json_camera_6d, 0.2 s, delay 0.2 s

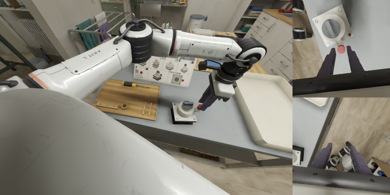R 415 171 198, 0 61 79, 9 79 -61, 56. L 273 34 473, 0 61 79, 28 -76 58, 34. Base. Head 32 52. Camera 527, 0 -61 -79
{"right": {"position": [0.415, 0.171, 0.198], "rotation": [0.996, -0.070, 0.055, 0.089, 0.786, -0.612], "gripper": 0.056}, "left": {"position": [0.273, 0.034, 0.473], "rotation": [-0.960, -0.222, 0.169, 0.279, -0.762, 0.585], "gripper": 0.034}, "base": [0.000, 0.000, 0.000], "head": [0.558, 0.914]}

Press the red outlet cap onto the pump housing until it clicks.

{"right": {"position": [0.415, 0.171, 0.198], "rotation": [0.996, -0.070, 0.055, 0.089, 0.786, -0.612], "gripper": 0.056}, "left": {"position": [0.272, 0.034, 0.473], "rotation": [-0.960, -0.222, 0.169, 0.279, -0.762, 0.585], "gripper": 0.000}, "base": [0.000, 0.000, 0.000], "head": [0.557, 0.914]}
